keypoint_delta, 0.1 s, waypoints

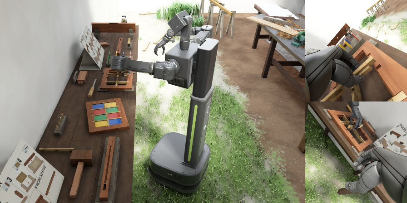R 81 925 2126, 0 100 0, -95 0 -31, 40, tips 13 13 105, 18 65 105, 4 66 105, -11 66 102, -23 68 92. L -216 1023 1924, -4 94 33, -4 33 -94, 14, tips 12 -25 105, 18 -52 106, 4 -53 105, -11 -51 102, -23 -49 92. Base. Camera 1076, 1 55 83, 100 -2 0

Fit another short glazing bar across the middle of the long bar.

R501500500503500500494499498t500501500i500500500m500500500r500500500l500500500 L501507500500496513499506487t500491498i499506498m499500500r500502499l500499500 B500500499
